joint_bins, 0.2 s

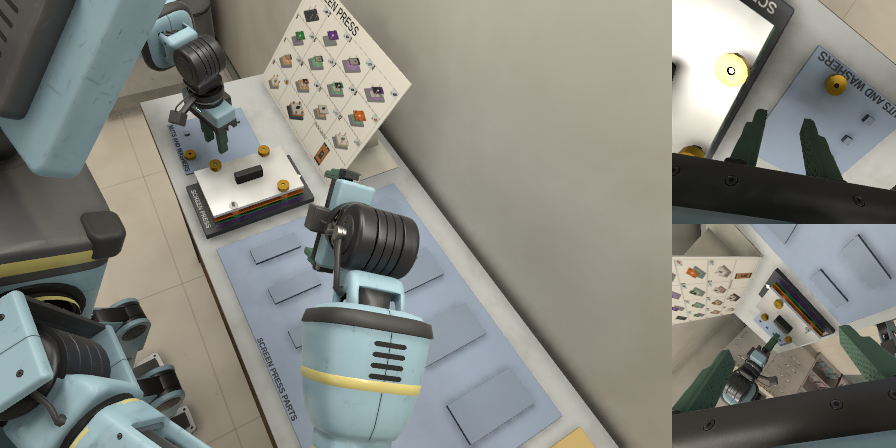R joints 132 71 -80 116 -57 69 90, 459 -225 1101, 20 66 -73, -60 -50 -62, 110. L joints 123 40 -93 116 93 -88 -93, 451 155 917, 1 0 -100, -20 98 -1, 36. Torso joints 382. Base. Camera 219 -501 1631, 39 39 -83, 81 -58 10

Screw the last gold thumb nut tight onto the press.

128 128 128 128 128 128 128 254 127 137 128 139 126 128 160 84 128 128 128 128
